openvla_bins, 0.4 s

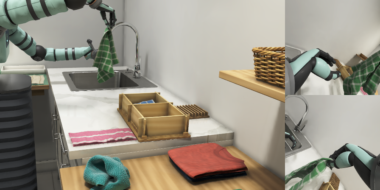R -154 -325 1449, 14 92 37, 85 -30 43, 0, tips 13 35 105, 18 44 106, 4 42 105. L -188 -203 1661, 16 34 -93, -99 0 -17, 26, tips 13 -20 104, 17 -59 105, 3 -59 105. Base. Camera 443, 3 -96 -27

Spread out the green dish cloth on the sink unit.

128 128 128 128 128 128 0 128 128 128 128 128 128 128 128 128 128 128 128 128 128 128 82 128 128 128 128 128 128 128 128 128 128 128 128
